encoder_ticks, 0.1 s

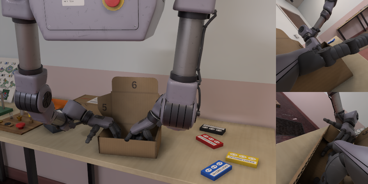R joints -4 -6 77 -148 75 81, 332 -22 10, 0 0 -100, 1 100 0, 39, tips 15 9 116, 24 83 118, 5 43 74, -11 40 66, -27 38 60. L joints 3 8 55 -108 81 60, 351 95 20, -1 -42 -91, 1 91 -42, 39, tips 122 -7 45, 22 -61 125, 5 -61 125, -12 -63 121, -31 -61 109. Torso joints 587. Base. Camera -650 -213 533, 94 19 -27, 19 -98 -1
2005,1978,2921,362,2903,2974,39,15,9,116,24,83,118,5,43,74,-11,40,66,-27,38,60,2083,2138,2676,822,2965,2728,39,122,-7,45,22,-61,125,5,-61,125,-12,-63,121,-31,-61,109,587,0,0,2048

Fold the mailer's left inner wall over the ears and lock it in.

2002,1981,2898,370,2883,2958,24,17,17,118,23,78,118,5,43,75,-11,40,66,-27,38,60,2079,2139,2681,822,2964,2731,38,123,-6,43,22,-58,125,5,-58,125,-12,-60,122,-30,-58,109,586,0,0,2048
